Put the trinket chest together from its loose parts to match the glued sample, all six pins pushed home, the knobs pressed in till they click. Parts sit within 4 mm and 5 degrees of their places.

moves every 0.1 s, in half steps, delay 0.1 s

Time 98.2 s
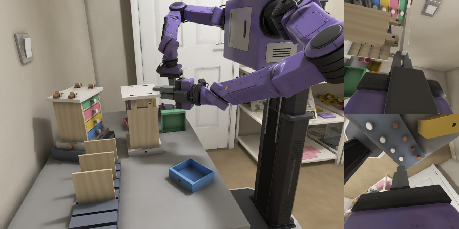C521 R499581529506598516406500535000e509491595 L483556446407500537500400500009e577518364

hold
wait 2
L498502500
L498506500
L498512500
L498516500
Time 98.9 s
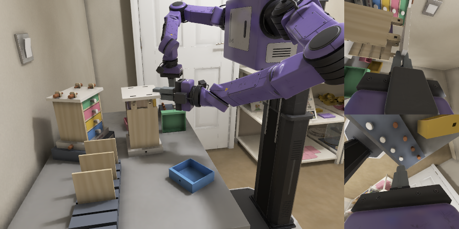C521 R499581530506598516406500535000e509491595 L483557446407500538500400500009e577518364

L500520500
L500524500
L500530500
L500532500
L500528500
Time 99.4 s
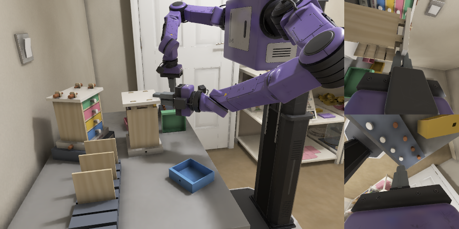C521 R499581530506598516406500535000e509491595 L483563446407500538500400500009e575520365

L500520500
hold
hold
L500502500
hold
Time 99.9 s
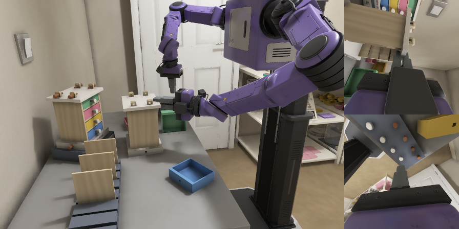C521 R499581530506598516406500535000e509491595 L483565446407500538500400500009e574522366

hold
L500500500500500500510
hold
hold
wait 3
L524500490
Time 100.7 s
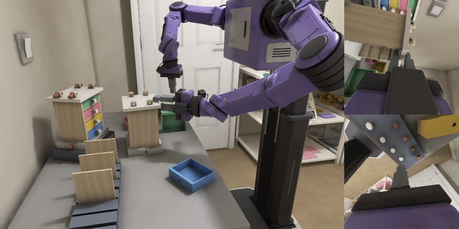C521 R499581530506598516406500535000e509491595 L483565446407500538500400500019e574522366

L546502479498500500500
L565510464488500498500
L566518456478500498500
L555528450464502498500
L537536447456502499503
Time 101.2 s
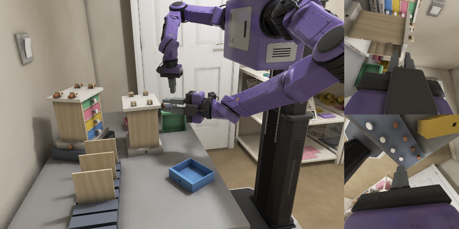C521 R499581529506598516406500535000e509491595 L494568439407505537499401510019e583516363

L515540450452502498500
L496540451450502498500
L479538454450502496500
L465534454450502496500
L454526458450502494500
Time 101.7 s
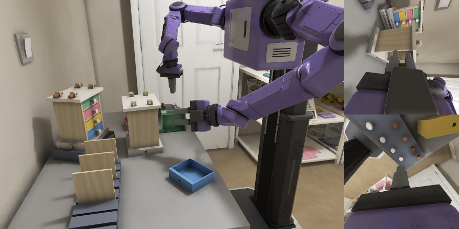C521 R499581530506598516406500535000e509491595 L493575429408519535498410543022e587512362

L446518458451502492500
L442510460451502490500
L440502459451502490500
L444498460451500488500
L448494461451500488500
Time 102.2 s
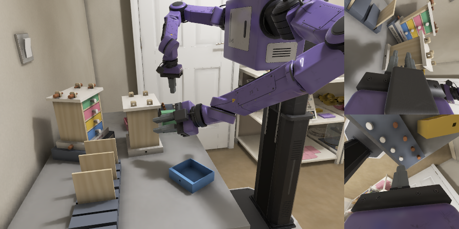C521 R499581530506598516406500535000e509491595 L482578421410535526494430571022e585511362

L453494464451498488500
L459496465451498488500
L463500467452498486500e471502503
L465504468450498485500
L466508472450498485500
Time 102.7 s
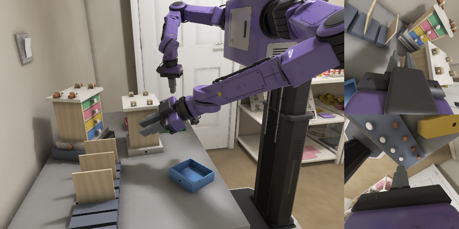C521 R499581530506598516406500535000e509491595 L473577414414549511488458590022e579510363

L468510472449498487500
L468514476451496488500
L467516478451496490500
L463524482459496491500
L460526485469498493500
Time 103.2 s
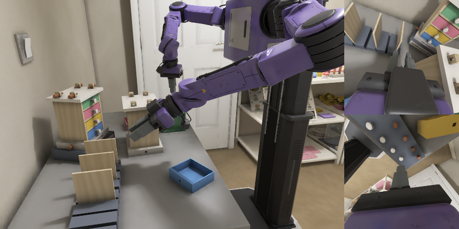C521 R499581530506598516406500535000e508491595 L466580409418556491484491598022e569512365

L467522488
L479514494490500496500
hold
L498502500
hold
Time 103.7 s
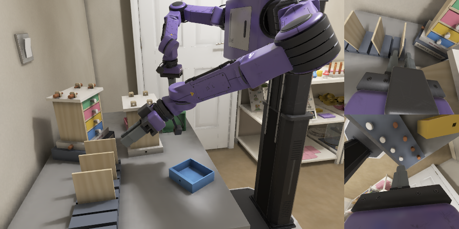C521 R499581529506598516406500535000e508491595 L462583408419558486483500599022e563513367

hold
hold
L488508498
L479514494
L471520493e480516511
L467524492
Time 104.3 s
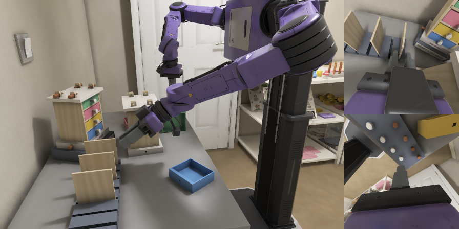C521 R499581530506598516406500535000e509491595 L459585407419558486483500599022e561514368

L466524494
L468522495
L476516496
L484510497
L492506499
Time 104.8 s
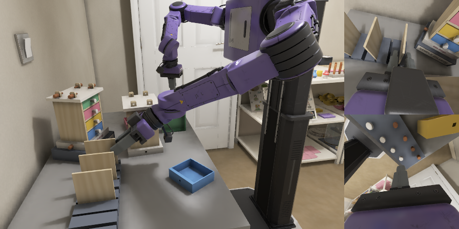C521 R499581530506598516406500535000e509491595 L453589406419558486483500599022e557516370

hold
hold
hold
L500500500498500500478
hold
hold
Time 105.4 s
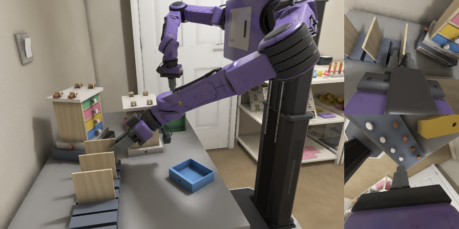C521 R499581530506598516406500535000e509491595 L453589406419558486483500599004e556516370

hold
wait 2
L500476500
L500454500502500502500
L502434502509500508500
L510430504520500514500
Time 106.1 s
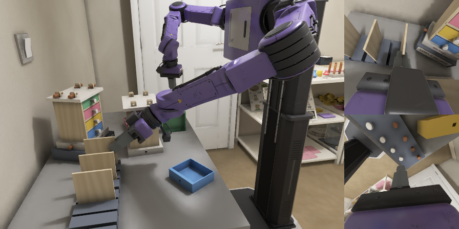C521 R499581529506598516406500535000e509491595 L453585406419557486483500599004e558514369

L526444504532498517500
L546460504539498521500
L571482502543498521500
L591498499547498522500
L611510503547496522500
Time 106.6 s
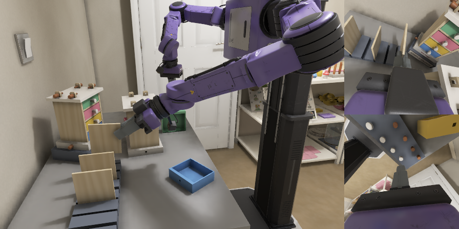C521 R499581530506598516406500535000e509491595 L461576406413549497483476596004e572512364

L625522507547496520500
L633528514548496518500
L638534523548496516500
L638536534548498514500
L637538543549498512500
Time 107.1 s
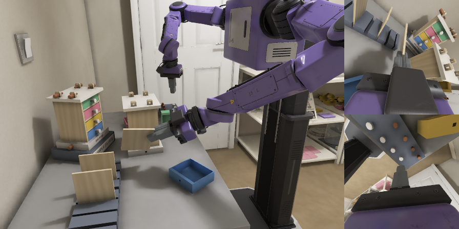C521 R499581530506598516406500535000e509491595 L486581408407536508485445582004e589509362

L630538557551500511500
L624538570551500511500
L610536581551502509500
L596532593551502509500e476556508
L572528599552504507500
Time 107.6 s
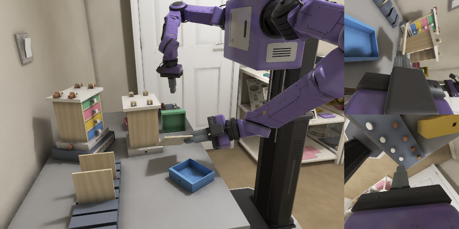C521 R499581530506598516406500535000e509491595 L511589421405525518490419558004e590513363

L551524604552506507500
L523516603552508507500
L497512601550510504500
L468508592550512504500
L448506580548512504500
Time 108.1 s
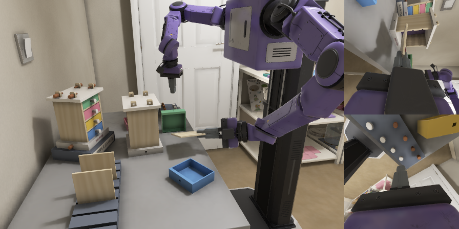C521 R499581529506598516406500535000e508491595 L518593441405512529496404526004e581528367

L430504557542512505500
L425502538534510506500e453534525
L440500518522508504500
L463500506
hold
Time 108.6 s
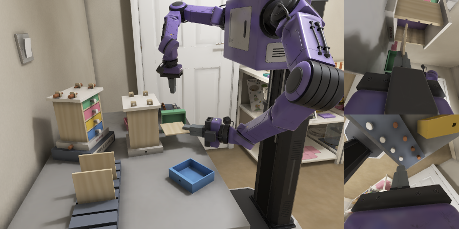C521 R499581530506598516406500535000e508491595 L506594451407500537500400501004e572535372

L494500499
hold
hold
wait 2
L492498499
L484498497
